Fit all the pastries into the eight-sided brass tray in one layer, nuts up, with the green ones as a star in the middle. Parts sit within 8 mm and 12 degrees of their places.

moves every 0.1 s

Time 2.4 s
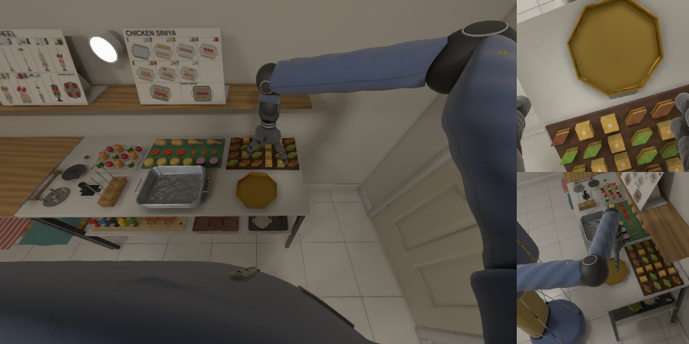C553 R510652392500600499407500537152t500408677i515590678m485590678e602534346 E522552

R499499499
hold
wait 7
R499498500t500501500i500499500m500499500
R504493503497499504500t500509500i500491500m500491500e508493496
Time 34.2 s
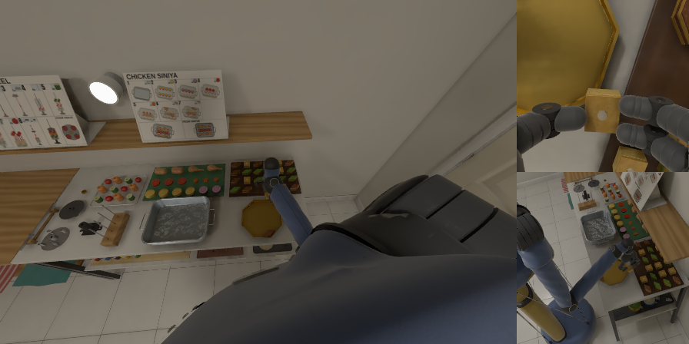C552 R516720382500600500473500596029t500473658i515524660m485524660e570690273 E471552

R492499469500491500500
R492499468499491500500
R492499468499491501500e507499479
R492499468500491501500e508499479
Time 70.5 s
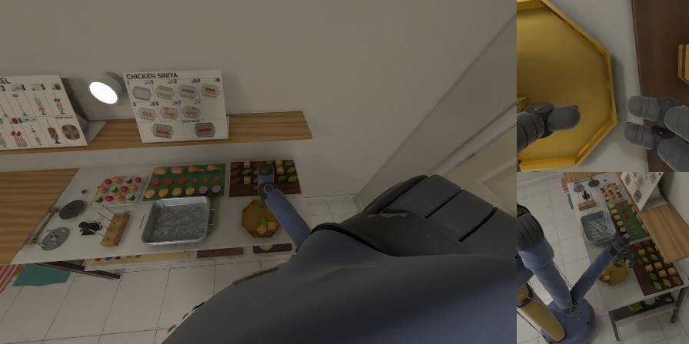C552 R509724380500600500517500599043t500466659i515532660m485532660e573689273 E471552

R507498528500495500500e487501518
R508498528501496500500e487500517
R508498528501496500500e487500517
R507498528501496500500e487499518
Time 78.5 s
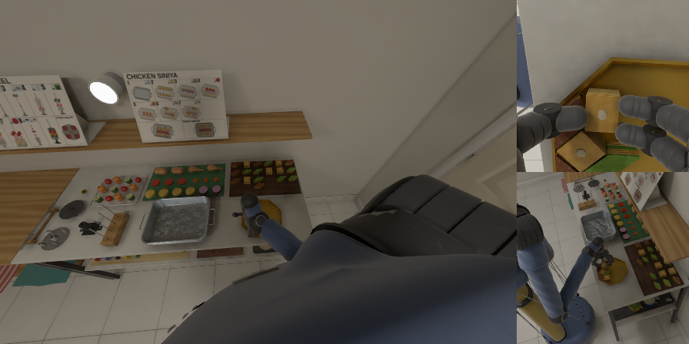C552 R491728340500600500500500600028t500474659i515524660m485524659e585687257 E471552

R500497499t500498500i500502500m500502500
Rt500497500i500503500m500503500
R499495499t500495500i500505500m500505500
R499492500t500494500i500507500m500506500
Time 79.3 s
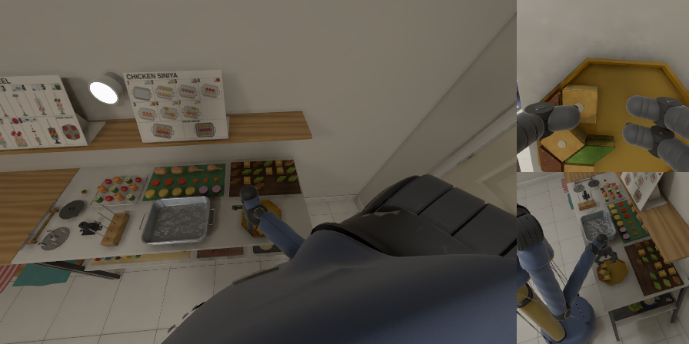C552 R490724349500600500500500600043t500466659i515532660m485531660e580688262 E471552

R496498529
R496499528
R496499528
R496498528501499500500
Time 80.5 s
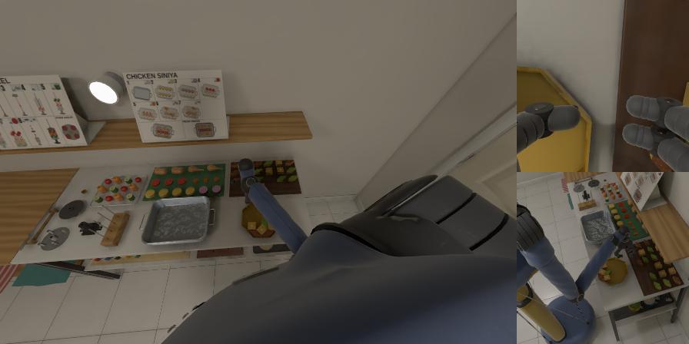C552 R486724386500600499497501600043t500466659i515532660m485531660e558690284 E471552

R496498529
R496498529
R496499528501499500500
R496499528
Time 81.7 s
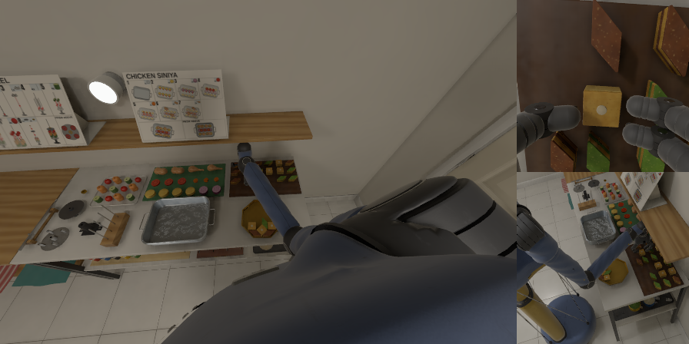C552 R482726417500600500495500600043t500466659i515532660m485531660e541685305 E471552

hold
hold
R500503499
R499508498
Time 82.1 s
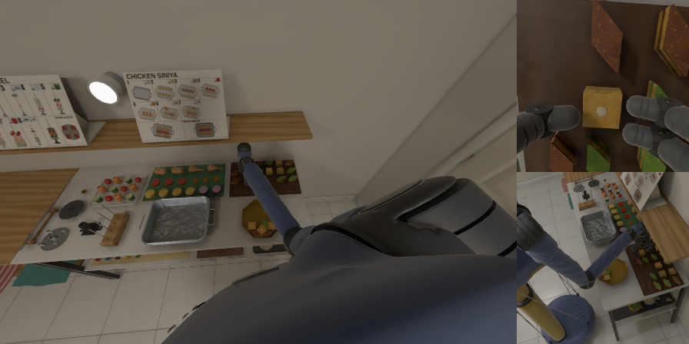C552 R482728417500600500495500600043t500466659i515532660m485531660e541685305 E471552

R499506498
hold
R500498499
hold
Rt500501499i500496500m500496500
Rt500502499i500495500
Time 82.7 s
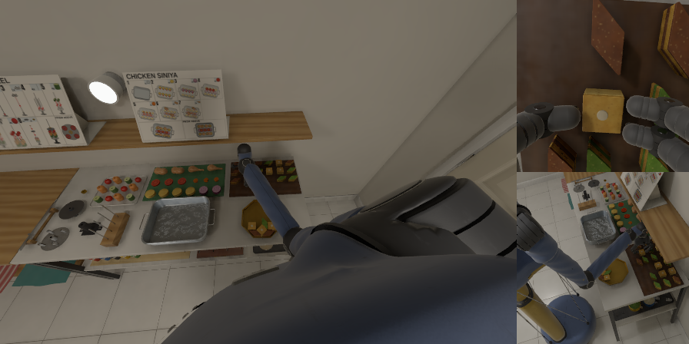C552 R482729417500600500495500600042t500467659i515532660m485531660e540686304 E471552

Rt500507500m500496500
Rt500506500i500495500m500496500
Ri500495500m500496500
Rt500499500i500499500m500500501
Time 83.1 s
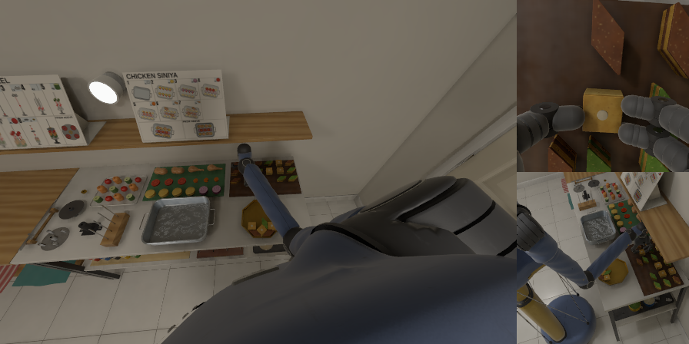C552 R482729417500600500495500600033t500471659i515526660m485526660e540686304 E471552

Rt500501498i500499499m500499499
Rt500503498i500498499m500498499
Ri500498499
Rt500505499i500496499m500496499
Ri500495499
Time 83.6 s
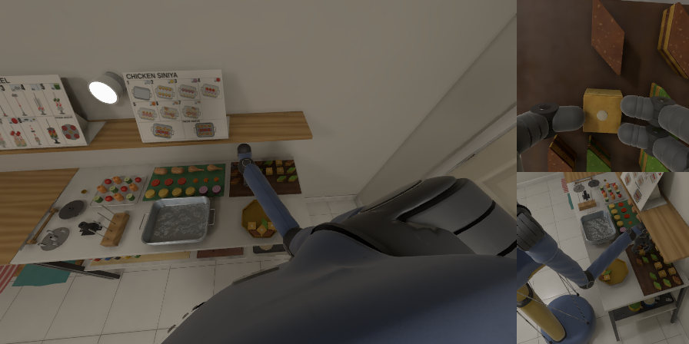C552 R482729417500600500495500600032t500471658i515526660m485526660e540686304 E471552

R500495499m500496499
R500492497500499500500m500496499
R500493490500496500500t500505498m500496499
R501496480500493500500i500496499m500496499
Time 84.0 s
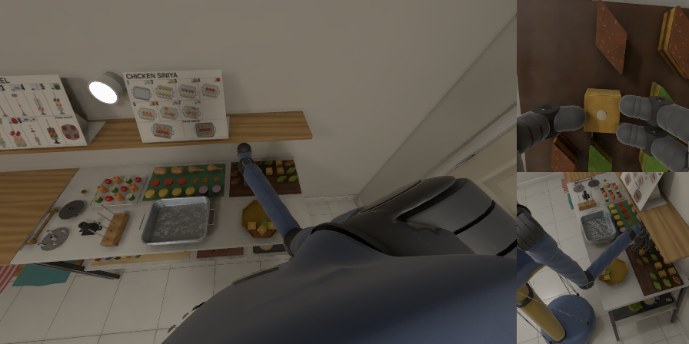C552 R482727415500600500492500600030t500472659i515525660m485525660e541686303 E471552

R503495473500492500500
R506491470500492500500
R512485471500492500500
R517481473500492500500
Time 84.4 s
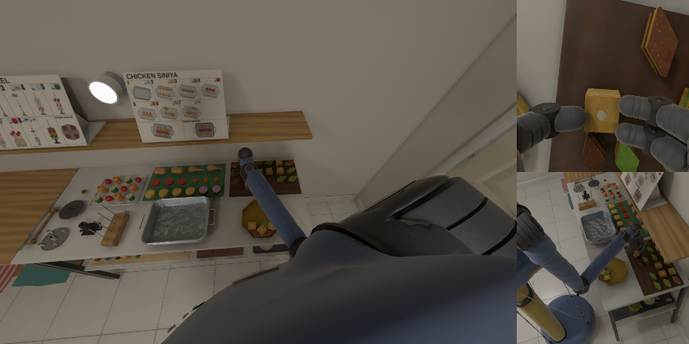C552 R485724404500600501480499598029t500473658i515524660m485524660e547688294 E471552

R519485474500492500500t500505498i500496498m500496498
R520492474499492500500e515503480
R520497474499492500500
R520499475499491500500
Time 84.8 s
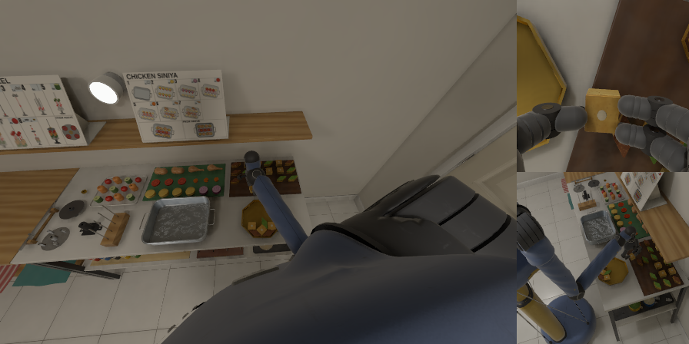C552 R492720395499600501470499595028t500473658i515524660m485524659e554690284 E471552

R519500474499491499500
R519499473500492499500
R520499474500492499500
R520499474500492500500
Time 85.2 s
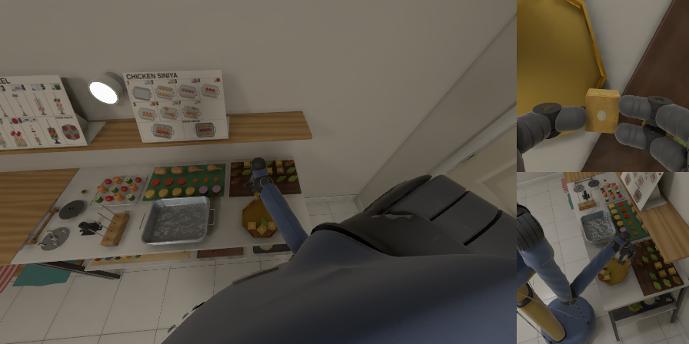C552 R501720384500600501458499591028t500473658i515524660m485524659e560691273 E471552

R519499474499492500500
R518499473499492500500
R519499474500492499500
R519499474500492499500
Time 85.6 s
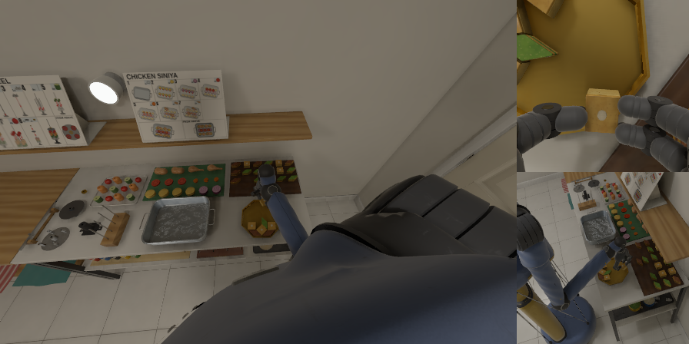C552 R510720372500600500446499584027t500474658i515524660m485524659e564691260 E471552

R520499474500492500500
R519499474500492500500
R519499473500492499500
R519499474500492499500
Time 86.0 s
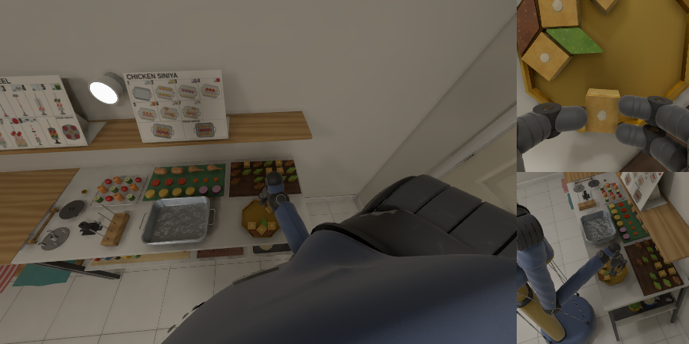C552 R519720361500600501436499577027t500474658i515524660m485524659e568689247 E471552

R515499479500492500500
R510499485500492500500
R506499492
hold
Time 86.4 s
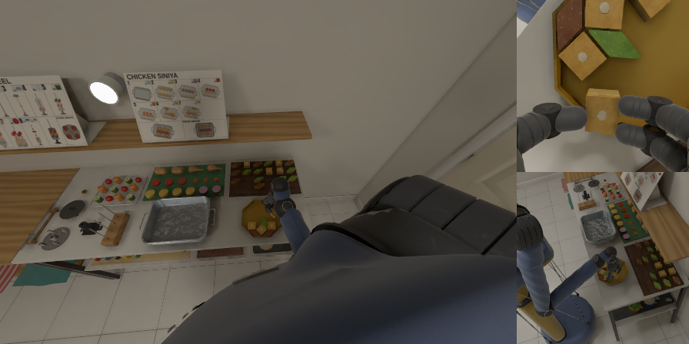C552 R523720355500600501429499571027t500474658i515524659m485524659e569688238 E471552

R499499499
hold
hold
hold
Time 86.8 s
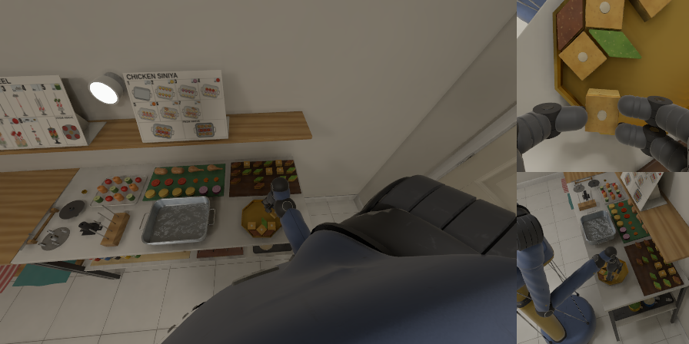C552 R524720355500600500429500570027t500474658i515524659m485524659e569688238 E471552

R501501497
R501505496
R501508496
R500510497
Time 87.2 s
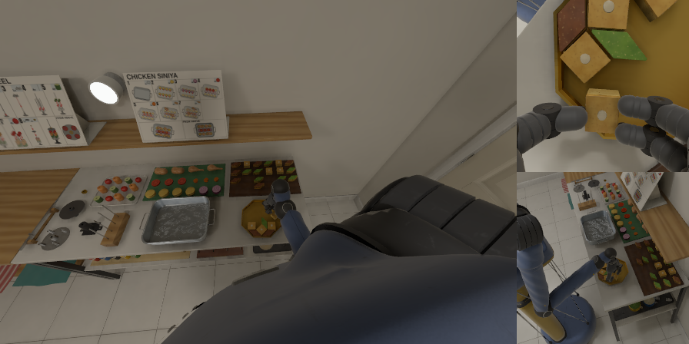C552 R524722354500600500429500571027t500474658i515524659m485524659e569688237 E471552

R500514498
R499516498
R499511498
R500506499
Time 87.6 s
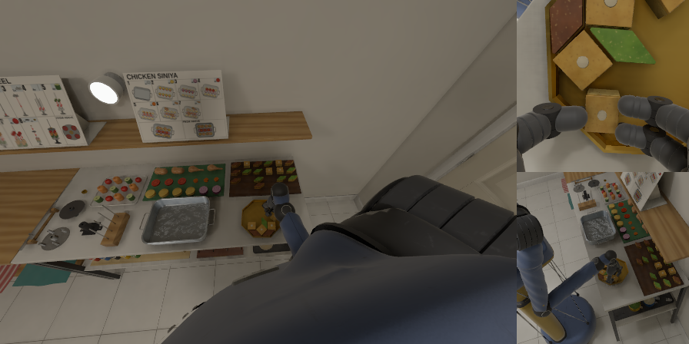C552 R524729354500600500429500571027t500474658i515524659m485524659e569687235 E471552

hold
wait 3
Ri500497499m500497499
R499498499t500501500i500499500m500499500
R499497499t500499500i500501500m500501500
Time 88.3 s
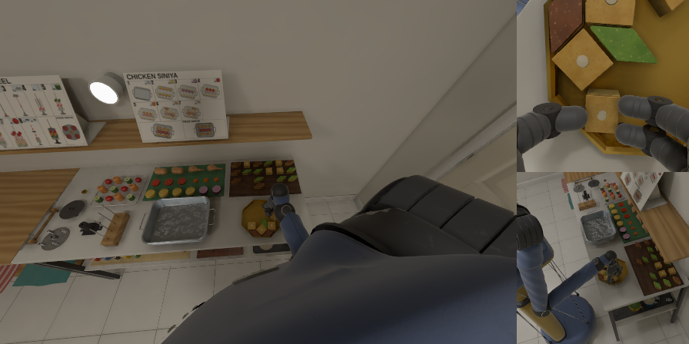C552 R524729354500600500429500571027t500474658i515524660m485524659e568687234 E471552

R500496499t500497500i500502500m500502500
R500492498t500496500i500504500m500504500
R500489501500501500500t500496500i500505500m500505500
R503487516500503500500
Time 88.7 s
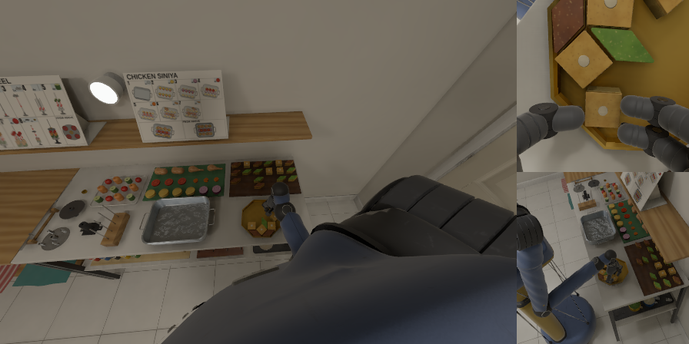C552 R524727354500600501429499571034t500470658i515527660m485527659e569687235 E471552

R506488532500505500500t500499500
R509493543499506500500
R510497548499506500500e489507547
R510498550500507499500e492505548
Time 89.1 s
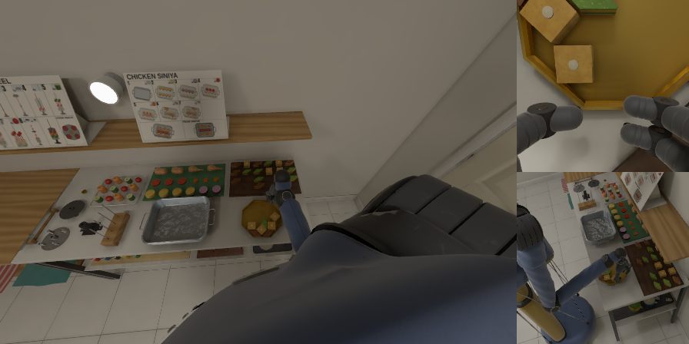C552 R528724371499600499435500576038t500469658i515529660m485529659e563690251 E471552

R510498549501507499500e492504546
R510498549501506500500e491502545
R510498549501506500500e491500546
R510498550501507499500e491498546
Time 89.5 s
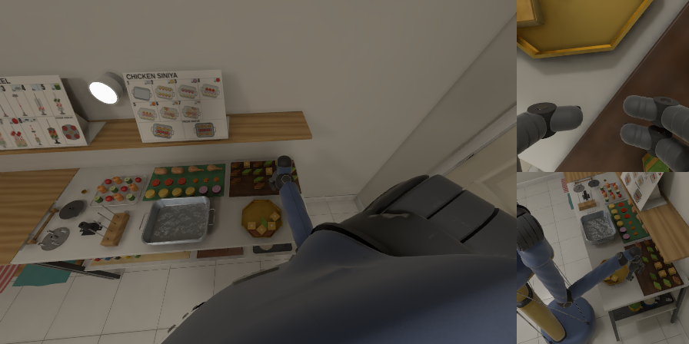C552 R532724390499600499442500581038t500469658i515529660m485529659e559691271 E471552

R510499550501507499500e492497546
R511502550501506500500e492495544
R510506547501506500500e492494541
R508504536501506499500
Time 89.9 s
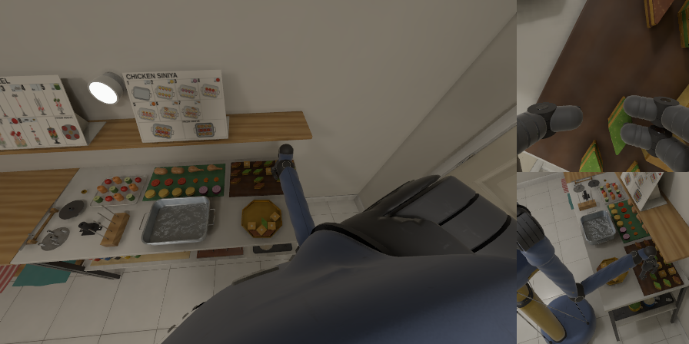C552 R537726414499600499451501587038t500469658i515529660m485529659e555689289 E471552

R505500523501506499500
R502498510502504500500
hold
hold
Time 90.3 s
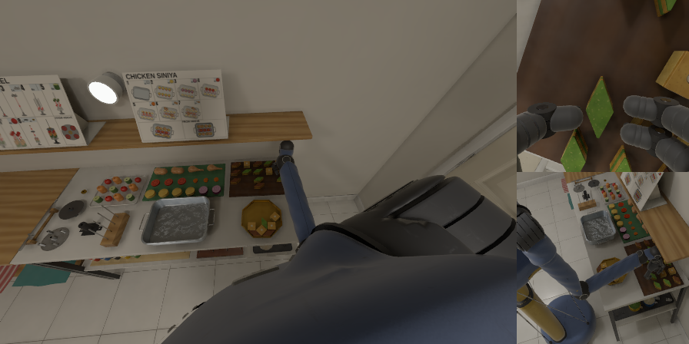C552 R538726420500600500457500590038t500469658i515529660m485529659e555688295 E471552

hold
hold
R501499498t500502500
R502500497t500504499i500498500m500499500
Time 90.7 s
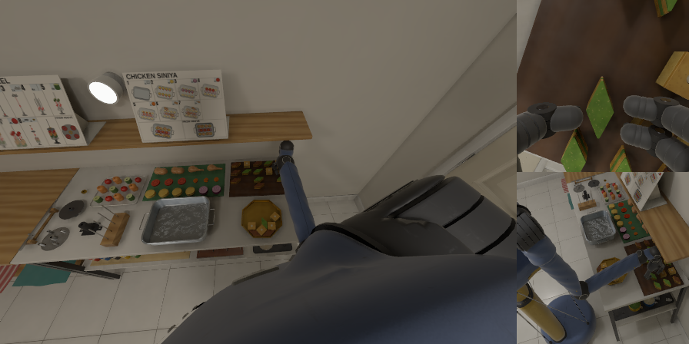C552 R538726420500600500457500590037t500469658i515529660m485529659e555688294 E471552

R502503497t500502500i500500501m500500501
R500507498t500502500i500499500m500499500
Rt500503499i500498499m500497499
R499501499t500504499i500496499m500496499
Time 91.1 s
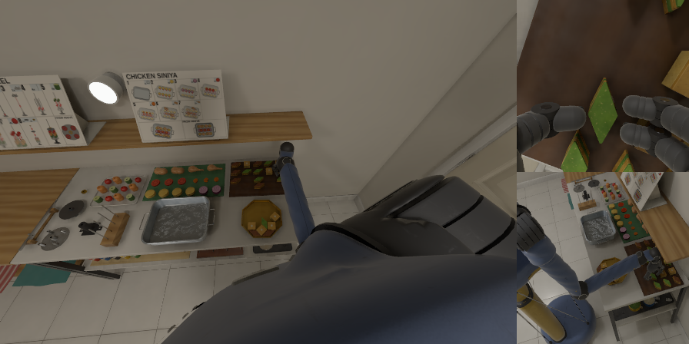C552 R539729420500600500457500590033t500472658i515528660m485528660e555688294 E471552

R500499499
Rt500498501i500500501m500501501
Rt500500501i500498501m500498501
Rt500502501i500496501m500496501
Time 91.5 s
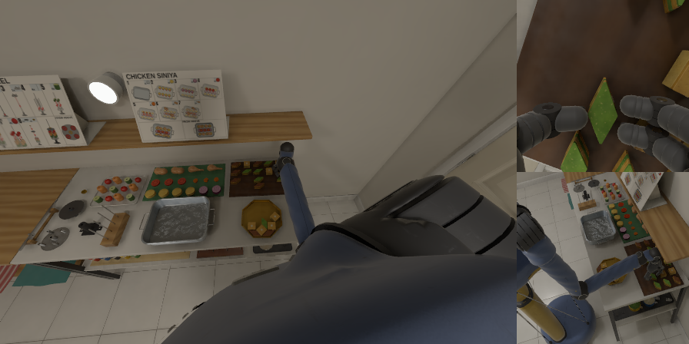C552 R539729420500600500457500590029t500474658i515525660m485526660e555688293 E471552

Rt500504500i500495500
Rt500504500i500495500m500495500
Rt500503500i500495500m500495500
Rt500503500i500495500m500495500
Rt500499500i500499500m500499500
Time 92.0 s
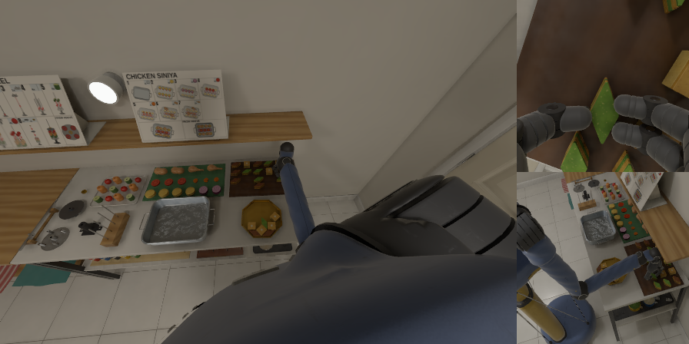C552 R539729420500600500457500590020t500477659i515520661m485520661e555688293 E471552

Rt500501498i500499498m500499498
Rt500503498i500498498m500498498
Rt500504498i500497498m500497498
Rt500505498i500496499m500496499
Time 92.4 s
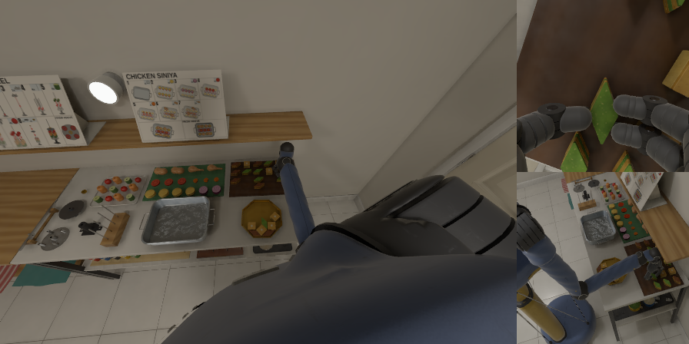C552 R539729420500600500457500590019t500478658i515519660m485520660e555688293 E471552

hold
Ri500496499
Ri500496498
R500497499i500496498m500496498
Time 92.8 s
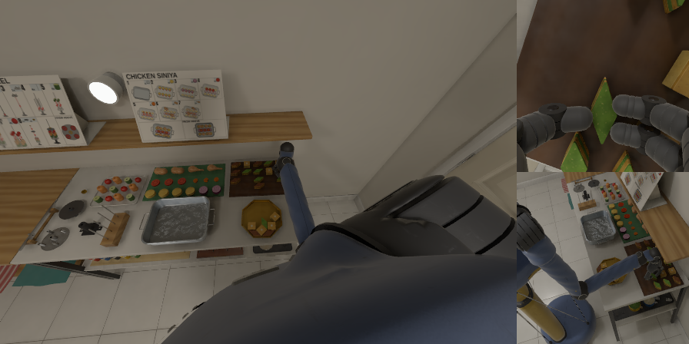C552 R539729420500600500457500590018t500478658i515518660m485519660e555688293 E471552

R500495499
R499492498500499500500
R495494491500496500500
R491496482500494500500
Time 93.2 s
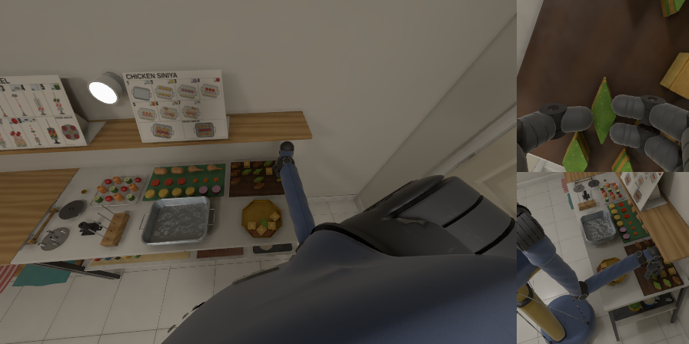C552 R538727418500600500454500589017t500479658i515518660m485518659e555689293 E471552

R488495474500493500500
R486491471500492500500
R485484470500492500500
R485479471500493500500
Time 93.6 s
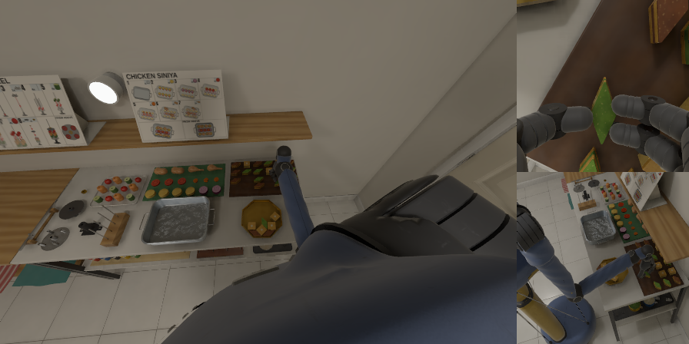C552 R533724407500600501445499583016t500479658i515518660m485518659e556690283 E471552

R485484471499493500500
R485493471499493500500
R485498470499492500500
R485498470500492500500
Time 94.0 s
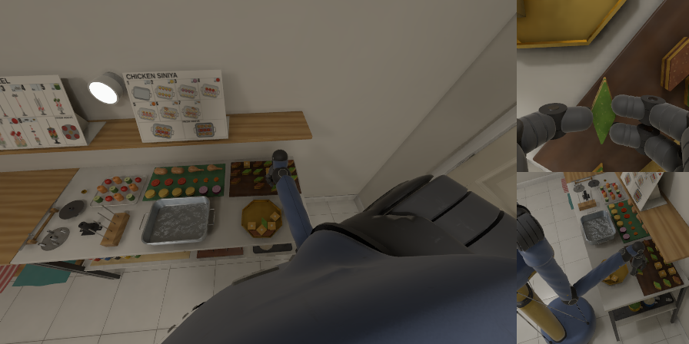C552 R526720395500600501436500577016t500479658i515518660m485518659e558691275 E471552

R485498470500493500500
R485499470499493501500
R486499470499493501500
R485499470500492500500
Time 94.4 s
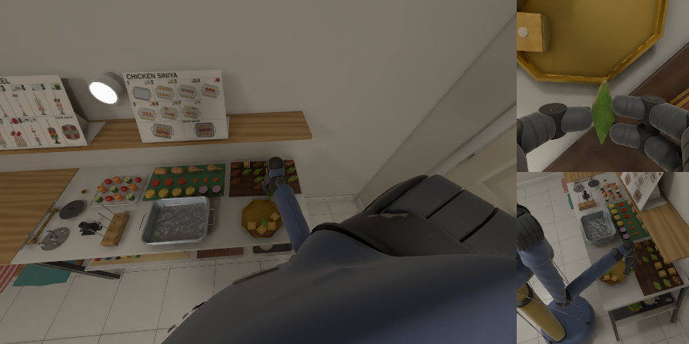C552 R521720385500600500429500570016t500479658i515518660m485518659e558691265 E471552

R485499470500492500500
R485499470499493500500
R485499470499493500500
R485499471500492500500
